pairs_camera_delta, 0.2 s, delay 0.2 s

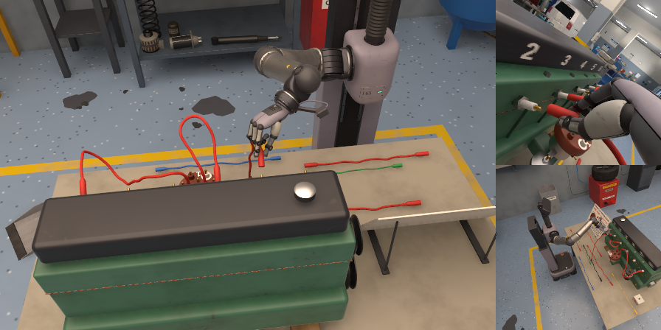R 33 -33 1067, -18 91 39, -84 7 -54, 0, tips 19 32 105, 15 55 108, 5 29 64, -8 31 86. Base. Camera 1102, -4 -69 -72

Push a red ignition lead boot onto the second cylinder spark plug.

position x=-3 y=+3 z=+1 rotation rx=+0.0 ry=-0.1 rz=+0.0 grip=+1 thumb thumb_x=-1 thumb_y=+10 thumb_z=-3 index index_x=+0 index_y=-8 index_z=-2 middle middle_x=+0 middle_y=+0 middle_z=+0 ring ring_x=+0 ring_y=-1 ring_z=-1 | base forward=+0 left=+0 turn_left=+0.0
